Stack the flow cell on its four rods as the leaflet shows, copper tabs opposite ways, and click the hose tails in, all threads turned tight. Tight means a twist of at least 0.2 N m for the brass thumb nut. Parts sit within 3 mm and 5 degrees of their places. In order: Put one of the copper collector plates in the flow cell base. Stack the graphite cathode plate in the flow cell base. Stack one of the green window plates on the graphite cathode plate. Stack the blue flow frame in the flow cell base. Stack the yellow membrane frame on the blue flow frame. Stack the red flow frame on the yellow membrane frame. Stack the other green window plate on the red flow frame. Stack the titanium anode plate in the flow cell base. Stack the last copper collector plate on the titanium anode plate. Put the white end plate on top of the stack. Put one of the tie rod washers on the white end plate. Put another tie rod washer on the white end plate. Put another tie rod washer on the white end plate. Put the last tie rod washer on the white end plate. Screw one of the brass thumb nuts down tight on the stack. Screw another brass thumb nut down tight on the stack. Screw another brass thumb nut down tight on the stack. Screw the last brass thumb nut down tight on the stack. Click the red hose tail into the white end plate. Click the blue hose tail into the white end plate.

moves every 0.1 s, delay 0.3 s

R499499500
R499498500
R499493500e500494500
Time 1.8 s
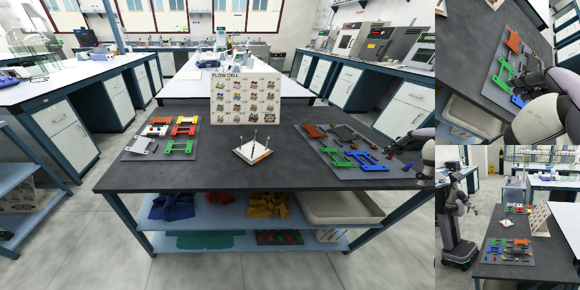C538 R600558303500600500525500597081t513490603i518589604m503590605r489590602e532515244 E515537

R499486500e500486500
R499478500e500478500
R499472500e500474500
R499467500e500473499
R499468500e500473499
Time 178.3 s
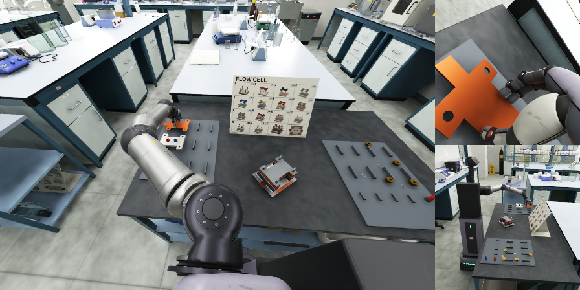C549 R443640408500600500508500600041t512516604i520568605m506570605r492535548e449575313 E414549

R539488474500523500500
R540490473500524500500
R541490472500524500500
R541490472500524500500
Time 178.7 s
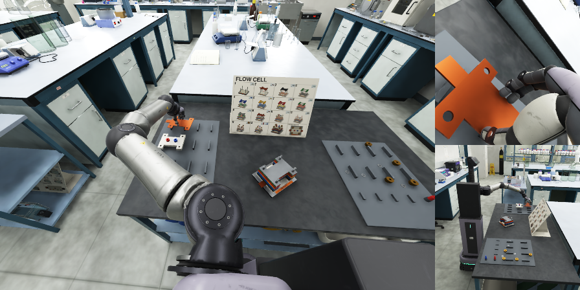C549 R450633403500600500523500597041t512516604i520568605m506570605r492535547e444570308 E414549

R541490472500524500500e492503488
R541490472500524499500
R541490473500524499500
R541490473500524499500
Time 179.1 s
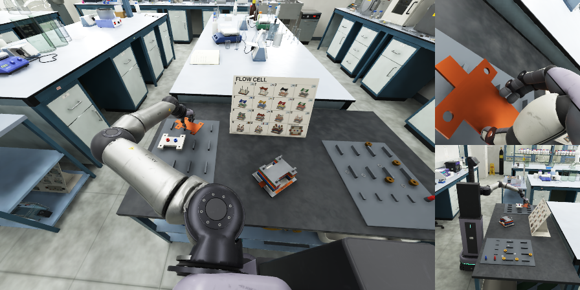C549 R464630395499600500549501587041t512516604i520568605m506570605r492536547e440568302 E414549

R541490473500524500500
R541491472500523500500e498505497
R541491472500523500500
R540491472500524500500
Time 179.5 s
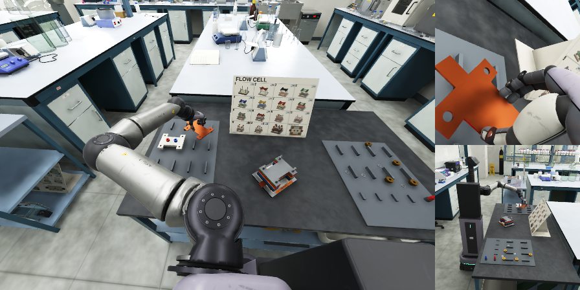C549 R477627386499600500571500570041t512516604i520568605m506570605r492536547e438569298 E414549

R540490472500524500500
R540490473500524500500
R541490472499523499500
R541490472499524499500e506505511
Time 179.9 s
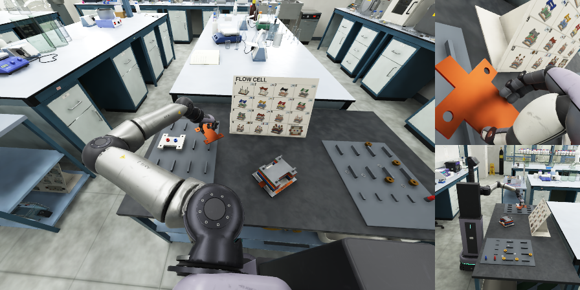C549 R491625377499600500587501549041t512516604i520568605m506570605r492536547e437570298 E414549

R541491472500524500500e507505512
R540491473500524500500e509504515
R540491473500523500500e511503517
R540490472500523500500
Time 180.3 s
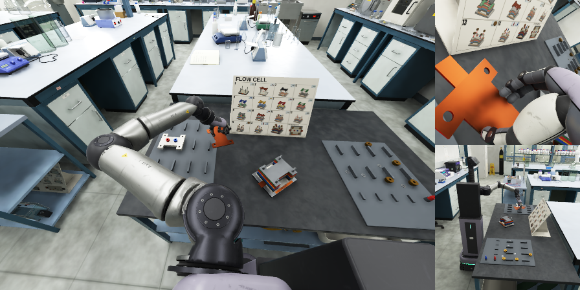C549 R504622368499600500597501523041t512516604i520568605m506570605r492536547e439570300 E414549

R540491472500523500500
R540492472500524500500
R540494473500524500500
R540495473500524499500
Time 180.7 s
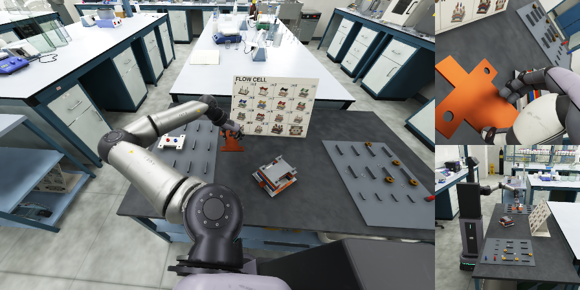C549 R518620359499600500600501496041t512516604i520568605m506570605r492536547e442571305 E414549

R540497472500524499500e524507525
R540498472499523500500
R540499472499523500500
R540499473500523500500
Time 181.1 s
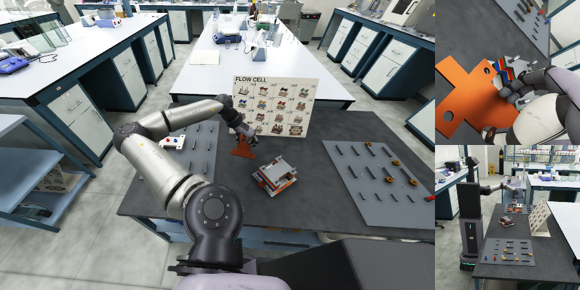C549 R531618350499600501595501468041t512516604i520568605m506570605r492536547e447571312 E414549

R540499472500524500500
R540498472500524499500
R540499472500524499500
R539500473500523499500
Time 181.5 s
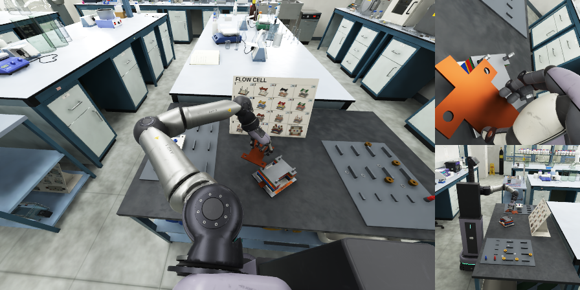C549 R545618342499600500583501444041t512516604i520568605m506570605r492536547e457573321 E414549

R534505476500520500500
R526509481500515500500
R515508488500509500500
hold
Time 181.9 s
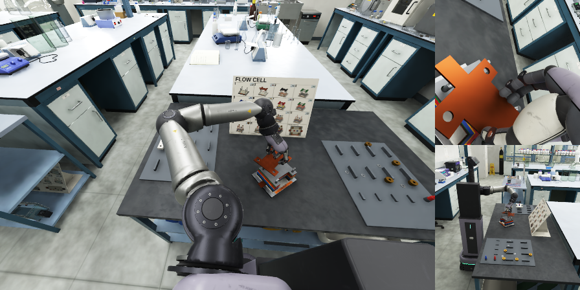C549 R558618333500600500564500423041t512516604i520568605m506570605r492536547e470574329 E414549

R501501498
hold
hold
hold
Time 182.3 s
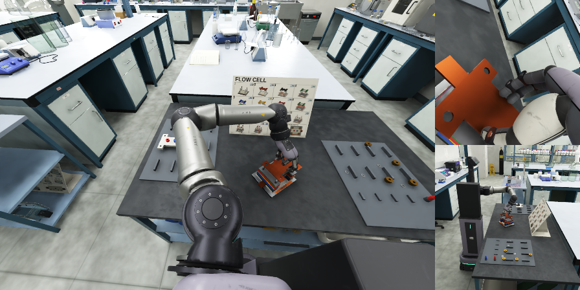C549 R565621328499600500553500415041t512516604i520568605m506570605r492536547e477574332 E414549

hold
hold
hold
R498498499
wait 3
R500498499500501500500
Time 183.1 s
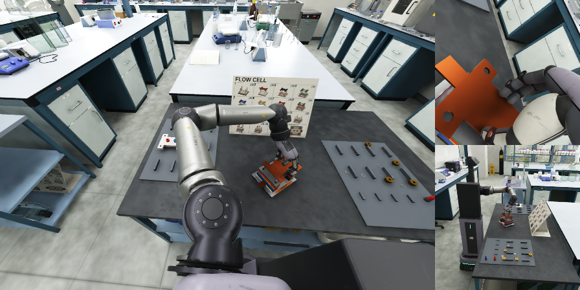C549 R565621328500600500553500415041t512516604i520568605m506570605r492536547e478574332 E414549

hold
R499501499
R497505501500501500500
R496507502
hold
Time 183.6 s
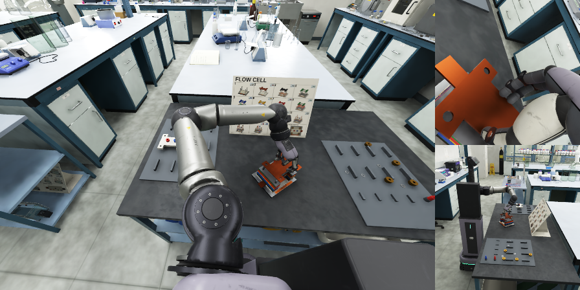C549 R565621328500600500552500415041t512516604i520568605m506570605r492536547e478574332 E414549

R498501500500501500500
hold
hold
hold
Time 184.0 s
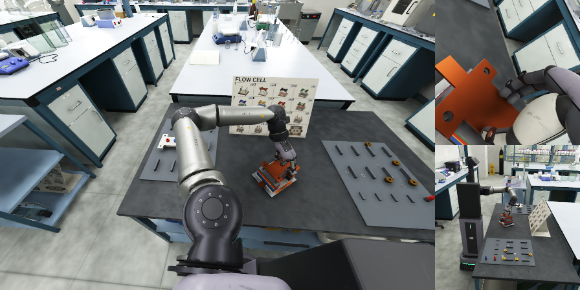C549 R564623329500600500552500414041t512516604i520568605m506570605r492536547e478574332 E414549

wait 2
R500499498
hold
R500500498
R500501499
hold
R499501499
R499501499
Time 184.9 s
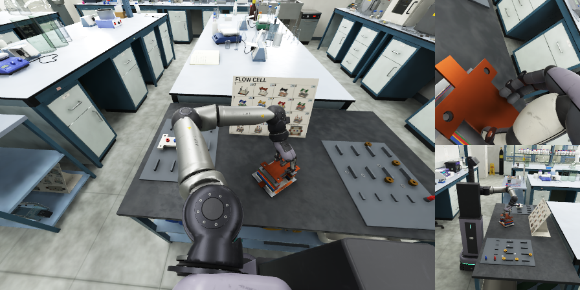C549 R564624329500600500551500414041t512516604i520568605m506570605r492536547e478574332 E414549

R499501499
hold
hold
hold
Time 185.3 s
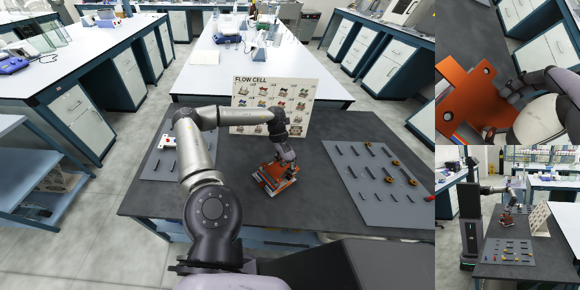C549 R564625329499600500551500414041t512516604i520568605m506570605r492536547e478574332 E414549

R499505499
R499511499
R499514499
R499513499
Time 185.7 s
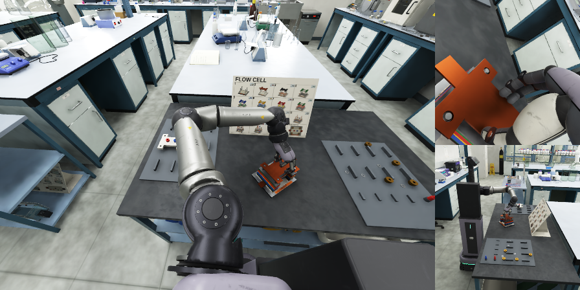C549 R564625329500600500551500414041t512516604i520568605m506570605r492536547e478574332 E414549

R499509499
R500506499
hold
R500501499
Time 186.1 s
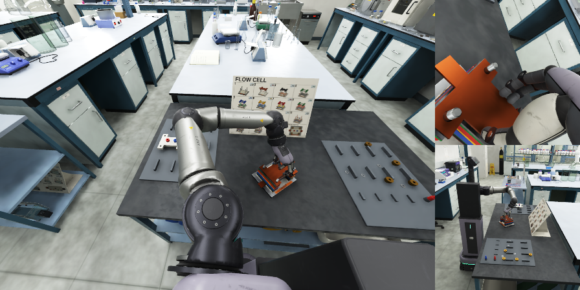C549 R564630329499600500551500414041t512516604i520568605m506570605r492536547e478575332 E414549

Rt501512498i500495500m500494499r500500502
Rt501499500i500501500m500499500r500499504
Rt501491500i500505500m500503500r500499506
Rt500489500i500506500r500500506
Rt500488500i500506500m500504500r500499505
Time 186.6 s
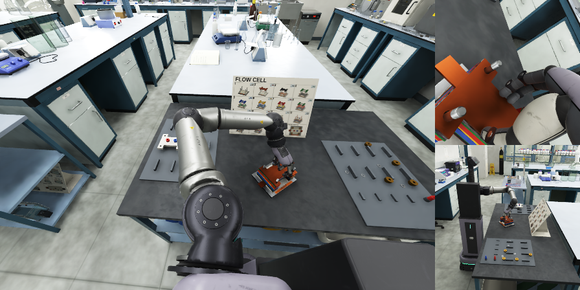C549 R565631329500600500551500414041t512516604i520568605m506570605r492536547e479575332 E414549

Rt500493500i500503500m500502500
R499499499t500498500i500501500
Rt500501500i500499500
hold
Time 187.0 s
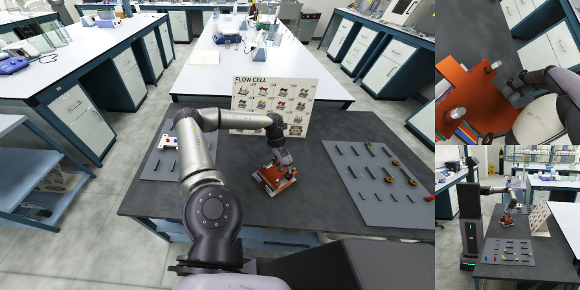C549 R565631329500600500551500414054t512506605i520573605m506573605r492535554e479575332 E414549

hold
R497484500t500496500i500504500m500504500
R493471502500498500500
R484469505500492500500i500504500
R474478508500485500500
R466488511500479500500
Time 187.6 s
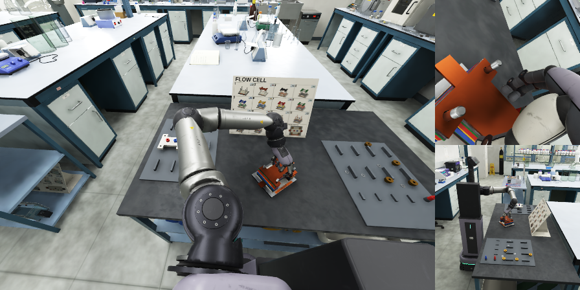C549 R564630329499600500551500414057t512504605i520574605m506575605r492534555e478575332 E414549

R462494513500477500500
R460497514500476500500
R460498515500476500500e457500472
R460499515500476500500
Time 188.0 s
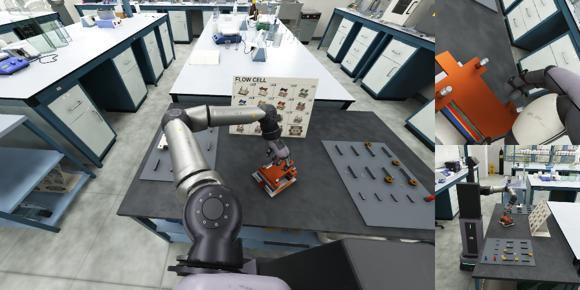C549 R557622331500600500562500422065t512501605i520578605m506578605r492534555e469574328 E414549

R460499515500476500500
R460499515500477500500
R460499515500477500500
R460500516501476500500
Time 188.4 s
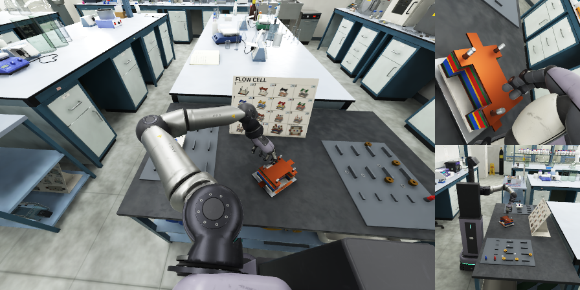C549 R544622337500600500582500442065t512501605i520578605m506578605r492534555e455573320 E414549

R460500517500476500500
R459500517500476500500
R459500517500477500500e481498470
R459500516500477500500e483497470
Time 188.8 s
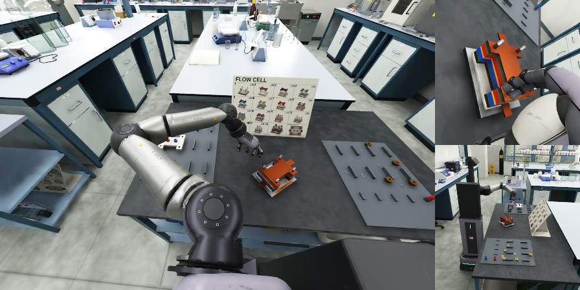C549 R531621342500600500594500467065t512501605i520578605m506578605r492534555e444571309 E414549

R460500515500476500500e485497471
R460500514500476500500e487493471
R461500513500476501500e488493472
R461500512500476501500
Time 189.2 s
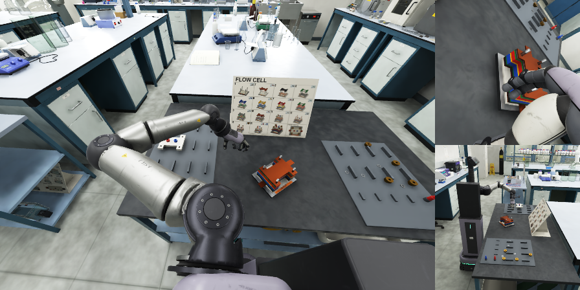C549 R517622348500600500600499493065t512501605i520578605m506578605r492534555e438570298 E414549

R461500512500476501500
R461500512500476500500
R460500513501476500500
R460500513501477500500
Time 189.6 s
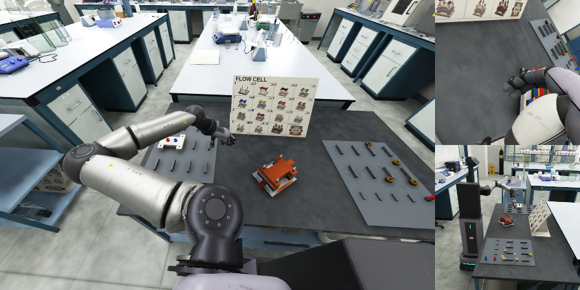C549 R504621353500600500598500521065t512501605i520578605m506578605r492534555e434567289 E414549

R460500514501477500500e497492484
R461500514500476500500e498493488
R460500514500476500500
R460500514500476501500
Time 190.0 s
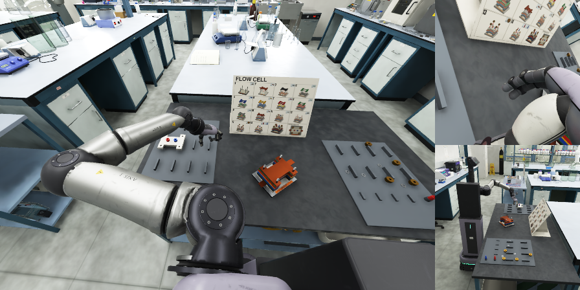C549 R491622357500600500588500548065t512501605i520578605m506578605r492534555e432564282 E414549

R460500514500476501500
R460500515500476501500
R461500515500476500500e503489501
R461500515500477500500e503491502
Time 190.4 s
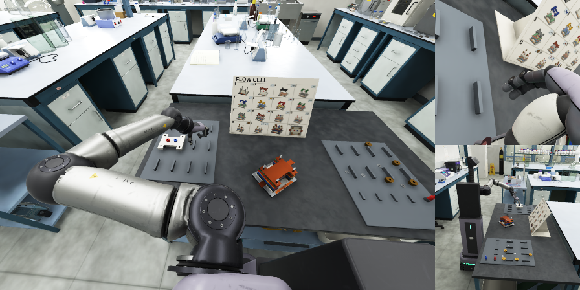C549 R478623362501600500572499570065t512501605i520578605m506578605r492534555e432562278 E414549

R461500514501477500500e503492503
R460500514501476500500
R461500514501476500500
R461501514500476500500
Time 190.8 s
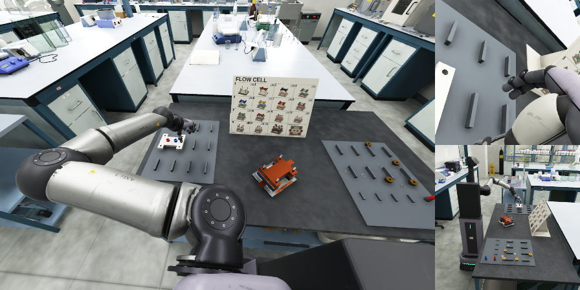C549 R464623368500600500550500587065t512501605i520578605m506578605r492534555e432557278 E414549

R464504513500477501500
R471510510500482501500
R480515507500488501500e503502513
R489513503e500506508
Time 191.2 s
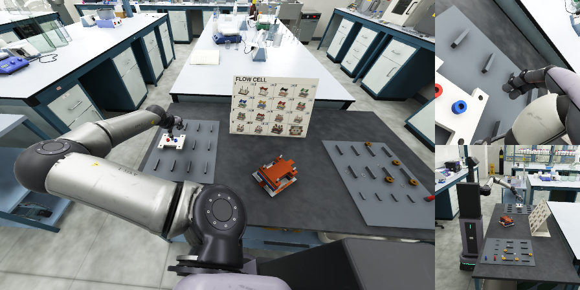C549 R451623373501600500524499597065t512501605i520578605m506578605r492534555e434554280 E414549

R495508501
hold
hold
hold
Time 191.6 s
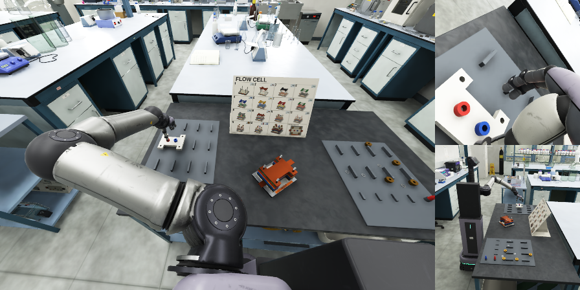C549 R443627376500600500507500600065t512501605i520578605m506578605r492534555e435553284 E414549

hold
hold
R501499499
R502499499
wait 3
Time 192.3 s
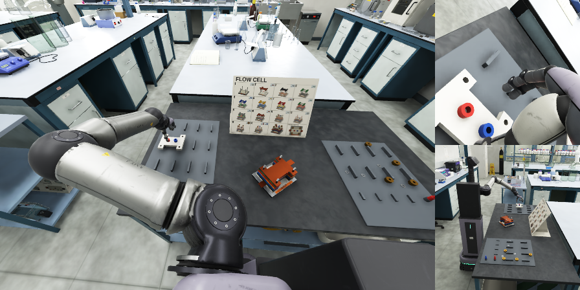C549 R442628376500600500507500600065t512501605i520578605m506578605r492534555e435553285 E414549

R501509499
R500518499
R500525499
R500525500
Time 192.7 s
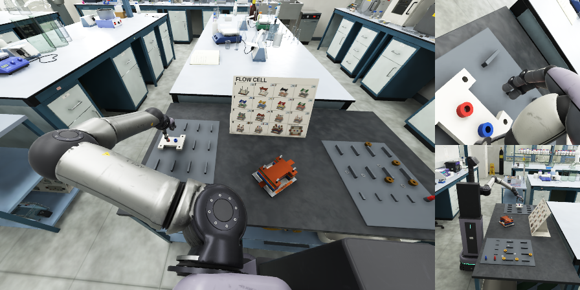C549 R443629376500600500507500600065t512501605i520578605m506578605r492534555e435553285 E414549

R501524499
R501521499
R501515499
hold
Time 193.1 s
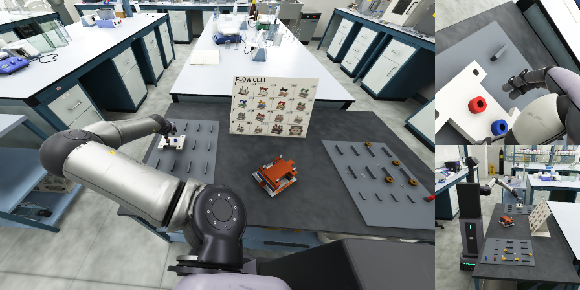C549 R442637376500600500507500600065t512501605i520578605m506578605r492534555e436556287 E414549

hold
hold
hold
Rt500505500i500495500m500495500
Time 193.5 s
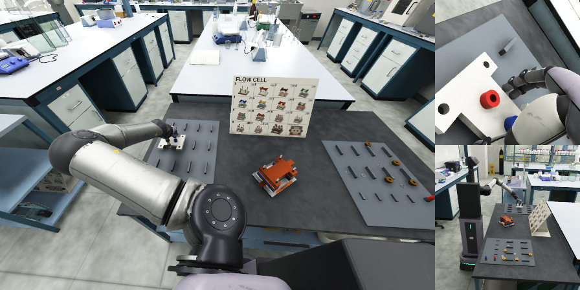C549 R443642376500600500507500600065t512501605i520578605m506578605r492534555e436558289 E414549

hold
Ri500495500m500495500
Rt500504500i500495500m500495500
Rt500504500i500495500m500495500
Rt500501500i500499500m500498500
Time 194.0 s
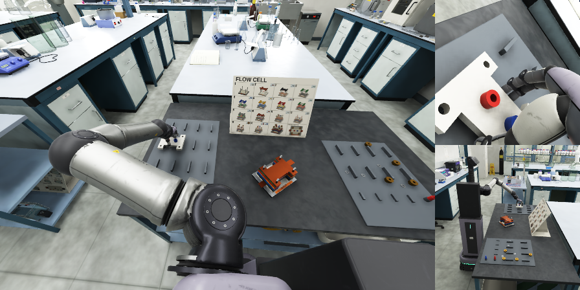C549 R443642376500600500507500600057t513504605i520574605m506574605r492534555e436558290 E414549

Rt500509500i500497500m500497500
Rt501519499i499493500m499493499r500500498
Rt502527496i499488499m499489498
Rt502525496r500500497
Rt502525496i499486499m500487498
Rm500486497r500500498
Rt501524496r500500498
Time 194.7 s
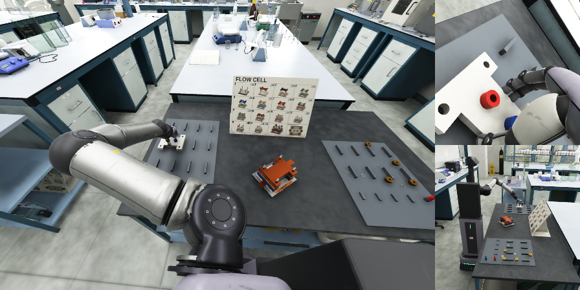C549 R443642376500600500507500600051t513508605i520571605m505571605r492534554e436558290 E414549

Rr500500498
hold
Rm500487498r500500498
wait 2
R500489499r500501498e499498496
R499479498500499500500e500492493
R498471498500495500500e502484493
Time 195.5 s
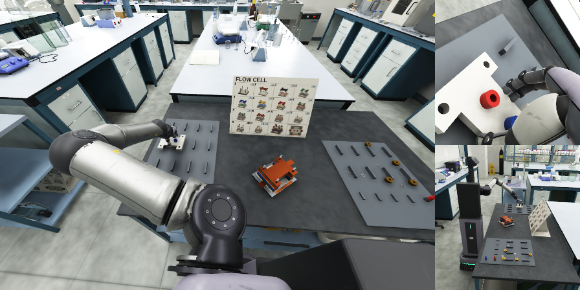C549 R443642376500600500507500600051t513508605i520571605m506571605r492534549e436558290 E414549

R496470496500490500500
R495474496500485500500r500501499
R493477495500480500500
R492479495501478500500
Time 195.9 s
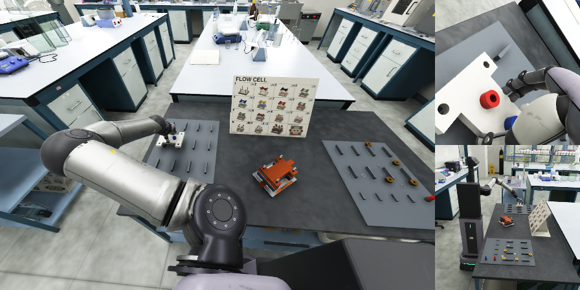C549 R442635375500600500504500600051t513508605i520571606m506571605r492535547e436556288 E414549

R492480494501476500500
R491479494501476500500
R490478493500476500500
R489476494500477500500e506488499
